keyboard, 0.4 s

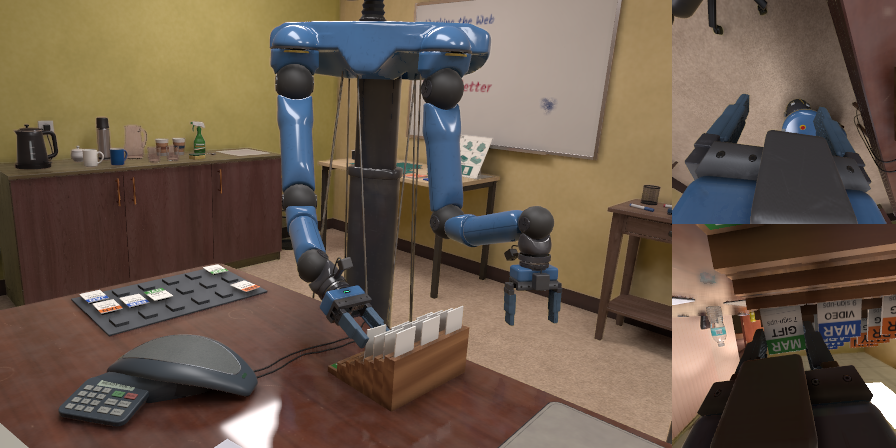R 92 494 998, 58 41 -71, 75 8 65, 53. L 471 510 1152, 5 99 -9, -99 4 -11, 94. Base. Camera 598, 1 25 97, 100 -3 0

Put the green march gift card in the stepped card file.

R> a3 f13 s2 i3 l3 x5
